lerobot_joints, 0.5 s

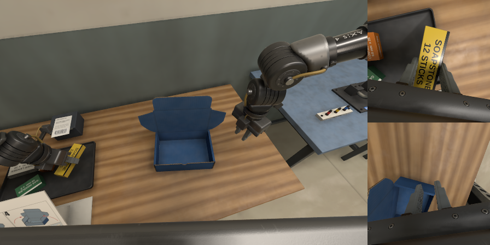R joints 110 31 -122 126 -63 2 59, 428 -224 203, 0 0 -100, -85 -53 0, 24. L joints 89 78 -116 126 -54 -23 -61, 384 441 112, 26 -6 -97, -20 -98 1, 42. Torso joints 788. Base. Head -2 53. Camera 121 -1 695, 60 -2 -80, -3 -100 0
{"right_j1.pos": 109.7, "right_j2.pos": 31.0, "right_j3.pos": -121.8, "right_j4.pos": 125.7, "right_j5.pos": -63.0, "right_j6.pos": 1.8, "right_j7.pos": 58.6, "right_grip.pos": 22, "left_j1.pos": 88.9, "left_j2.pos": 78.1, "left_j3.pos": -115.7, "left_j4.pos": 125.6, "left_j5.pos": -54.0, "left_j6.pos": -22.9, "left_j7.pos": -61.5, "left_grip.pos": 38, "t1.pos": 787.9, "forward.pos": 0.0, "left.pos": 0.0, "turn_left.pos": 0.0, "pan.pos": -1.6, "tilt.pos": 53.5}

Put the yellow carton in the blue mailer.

{"right_j1.pos": 109.6, "right_j2.pos": 31.1, "right_j3.pos": -121.9, "right_j4.pos": 125.6, "right_j5.pos": -62.9, "right_j6.pos": 1.6, "right_j7.pos": 58.5, "right_grip.pos": 22, "left_j1.pos": 89.9, "left_j2.pos": 47.5, "left_j3.pos": -117.7, "left_j4.pos": 133.8, "left_j5.pos": -64.7, "left_j6.pos": -32.8, "left_j7.pos": -16.7, "left_grip.pos": 29, "t1.pos": 788.5, "forward.pos": 0.0, "left.pos": 0.0, "turn_left.pos": 0.0, "pan.pos": -1.6, "tilt.pos": 53.5}
